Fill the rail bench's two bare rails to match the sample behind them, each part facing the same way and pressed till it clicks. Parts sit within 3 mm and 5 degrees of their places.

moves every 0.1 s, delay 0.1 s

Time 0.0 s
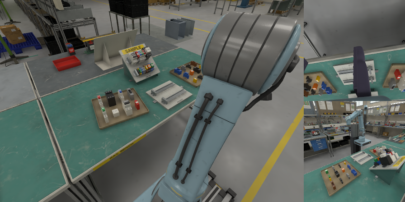C541 R582601362500600500422500437072e533524302

hold
B500495500
B500484500
B500469500
B500456500
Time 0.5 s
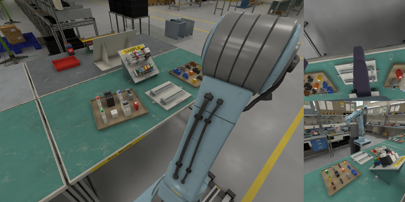C541 R582601362500600500422500437072e532524301

B500448500
B500445500
B500448501
B500458501
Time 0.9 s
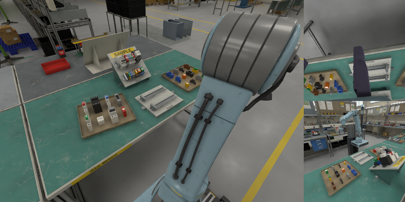C541 R582601362500600500422500437072e530524300

B500472500
B500488500
hold
hold
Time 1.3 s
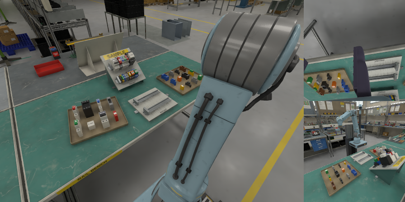C541 R582601362500600499422499437072e533524302

hold
hold
hold
R494502502
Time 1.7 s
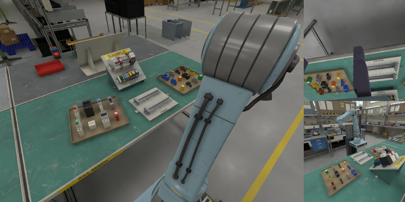C541 R582601362500600500422500437072e533524302

R486504506500500500460
R475506510500500500460
R466509514500501500460
R458511517500502500465
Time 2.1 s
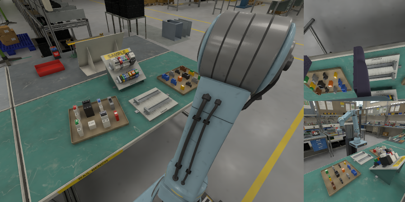C541 R574603365500600500422500437060e531523302

R455512518
R452513519500502500500
R453513519
R453513519500502500500
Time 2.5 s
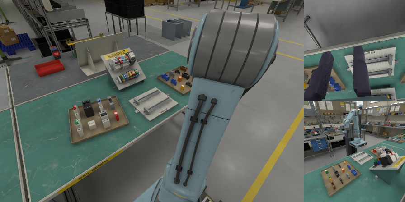C541 R554608373500600499420500440031e527523304

R453513519500502500500
R452513519500502501500
R452513519500503501500
R453512519500503500500
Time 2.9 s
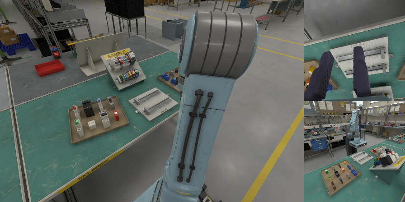C541 R534614381500600499418500442031e525524309

R453512519500502500500
R452513519500503500500
R452514520500503500500
R453513519500503500500
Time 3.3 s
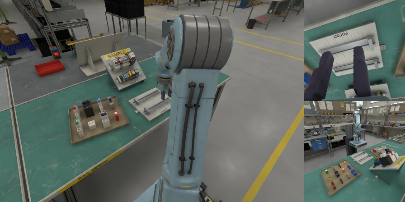C541 R513620390501600499416500446031e521527319

R452513519e489512526
R453513519500502501500
R453513519500503501500
R453512519501503500500
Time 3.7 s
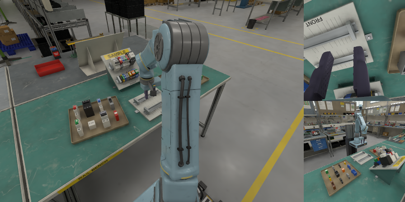C541 R493625398500600499414499449031e515533330

R452512519501503500500
R453513519
R453513519500502500500
R453513519500503500500
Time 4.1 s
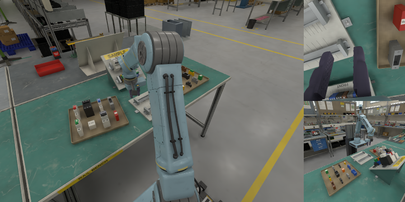C541 R472631407500600499412500452031e505540341

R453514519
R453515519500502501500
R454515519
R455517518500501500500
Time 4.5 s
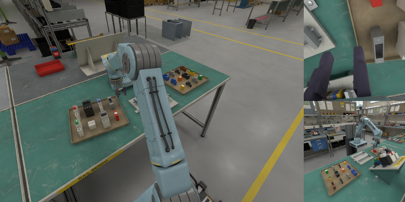C541 R452637415500600499411499455031e493551351

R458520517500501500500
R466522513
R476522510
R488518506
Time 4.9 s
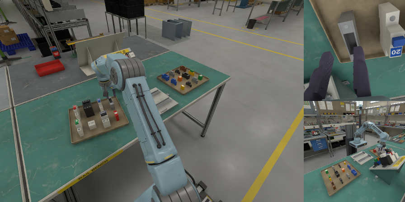C541 R435645422500600498410499456031e480566359

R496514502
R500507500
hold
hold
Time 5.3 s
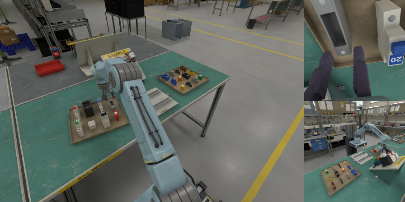C541 R433650423500600499410499456031e477571361

hold
R504503498
R506506497501501499500
R505511498
R501515499
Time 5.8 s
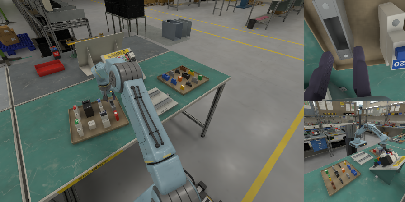C541 R434652422500600499410500457031e478570361

R501512501
R501505501500500500482
R501502500
R501502500
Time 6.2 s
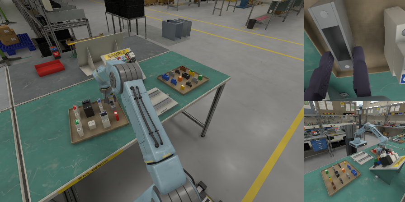C541 R435656422501600500410501457028e478571362

hold
hold
R500494500
R502487501
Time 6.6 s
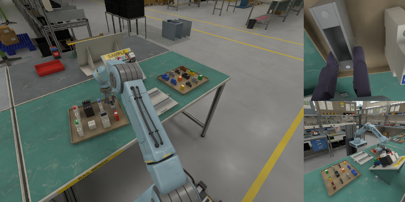C541 R435656422501600500410501457021e478571362

R511479503500499500500
R523476506500497500500
R536479510500495500500
R546485514500494500500e532487504
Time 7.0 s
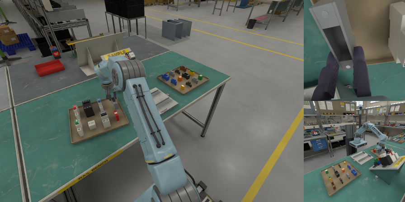C541 R440648424501600500411501455021e482567360

R551490515500493500500
R552493515500492500500
R550496514500492500500
R549498514500492500500
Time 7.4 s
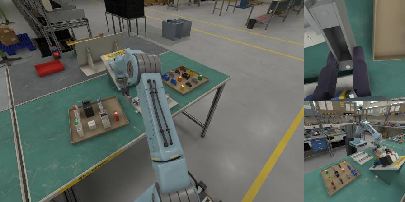C541 R461644430501600500416500446021e495562362

R546502513500494500500
R539507511500496500500
R527513508500497499500
R516516505
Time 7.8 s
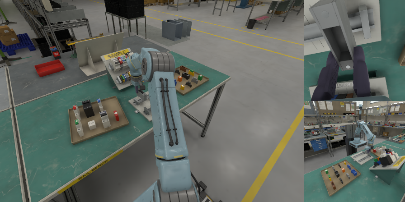C541 R481645435500600500421500438021e506562364

R506515502500500500500
R503512500
R501506499
hold
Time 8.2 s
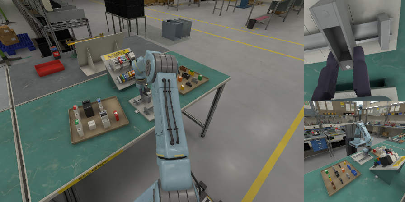C541 R485651436501600500422500437021e508565366

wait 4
R499499500
hold
hold
hold
R495501506
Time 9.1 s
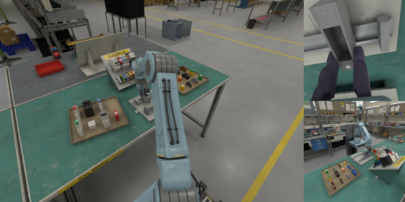C541 R485651436501600500422500437021e508565366

R490501511500500499500
R489502511
R492501508
hold
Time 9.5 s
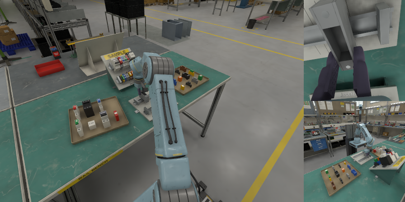C541 R482652439501600500422501437021e506569368

hold
hold
R499501501
R499502501499500500500
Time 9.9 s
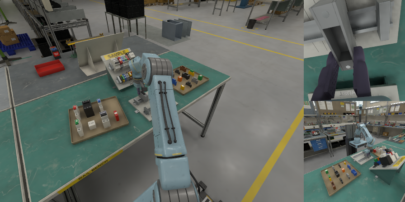C541 R481652440501600500422501438021e505570369

R500504500
R501506500
hold
R500502500
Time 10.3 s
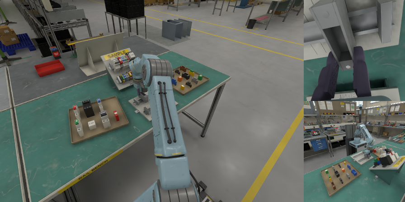C541 R481654441501600499422500438021e505571370

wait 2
R500501500500500500510
R499500500
R498500499
R499499497
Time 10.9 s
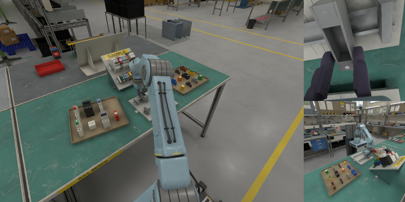C541 R481654441502600499422501438031e504571370

R506500489
R513499484
R511499488
R504500497500501500482
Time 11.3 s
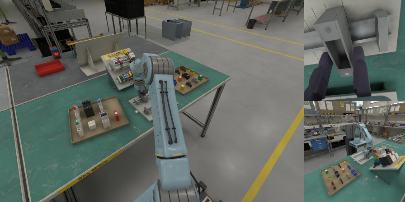C541 R483654437502600499422501437031e506567368

hold
R501500501500500500500
hold
R500500500
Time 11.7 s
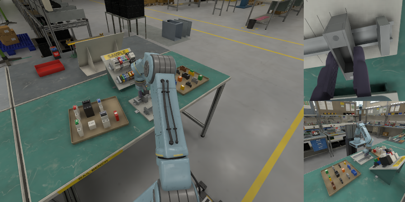C541 R485654436502600499422501438022e507566367

hold
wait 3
R500500500499499500500
R500501501498499501500
R500503501499499501500
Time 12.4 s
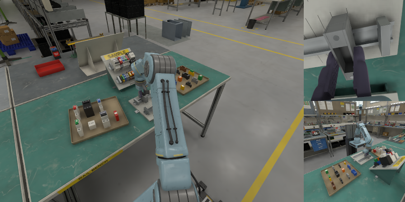C541 R485654436502600499422500437021e507567367

R500505500
R500508500
R500512500
hold
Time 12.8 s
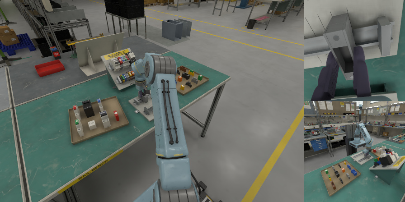C541 R485654436501600498422500437021e507567368

hold
R500506500
R500502500499500501510
R500501499
